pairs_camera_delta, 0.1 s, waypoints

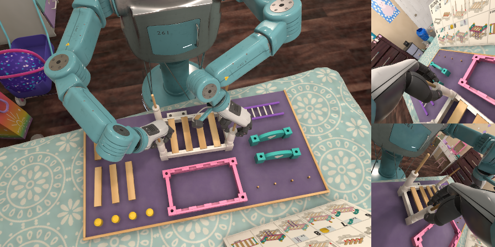R -83 56 772, 5 44 89, 75 -60 26, 20, tips 15 29 125, 24 64 126, 6 64 126. L 149 22 780, 3 45 89, -98 -15 11, 20, tips 15 -29 124, 24 -63 125, 7 -64 126. Base. Camera 876, -3 -45 -89

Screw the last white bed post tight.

R: position x=+0 y=+0 z=-1 rotation rx=-0.4 ry=-2.9 rz=-4.1 grip=-16 thumb thumb_x=+0 thumb_y=+4 thumb_z=-1 index index_x=-1 index_y=-5 index_z=-1 middle middle_x=+0 middle_y=-3 middle_z=-1 | L: position x=+0 y=-1 z=+0 rotation rx=+0.0 ry=-1.8 rz=-4.5 grip=-16 thumb thumb_x=+0 thumb_y=-5 thumb_z=-1 index index_x=-1 index_y=+4 index_z=-1 middle middle_x=-1 middle_y=+3 middle_z=-1 | base forward=+0 left=+1 turn_left=+0.0
